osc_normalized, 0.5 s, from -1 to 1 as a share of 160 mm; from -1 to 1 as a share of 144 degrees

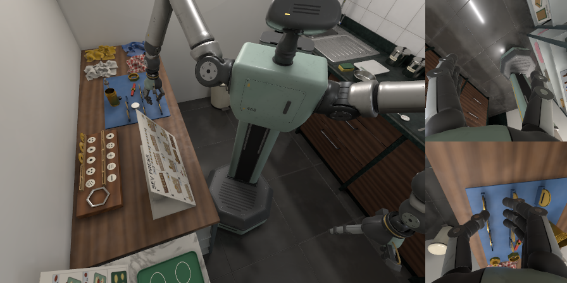R -36 -608 911, 8 -11 -99, 60 -78 14, 24, tips 0 -21 145, 23 20 147, 0 20 146, -23 20 147. L 435 372 1035, 0 0 -100, 0 -100 0, 126, tips 0 76 145, 23 -74 147, 0 -74 147, -23 -74 147. Base. Camera 730 -34 1706, -59 -16 -79, -32 95 4

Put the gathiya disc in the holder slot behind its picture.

[-0.150, 0.056, -0.195, 0.003, 0.002, 0.000, 0.62, 0.000, 0.000, 0.000, 0.000, 0.000, 0.000, 0.000, 0.000, 0.000, 0.000, 0.000, 0.000, -0.001, -0.002, 0.001, 0.000, 0.000, 0.000, -1.00, 0.000, 0.000, 0.000, 0.000, 0.000, 0.000, 0.000, 0.000, 0.000, 0.000, 0.000, 0.000, 0.000, 0.000, 0.000]
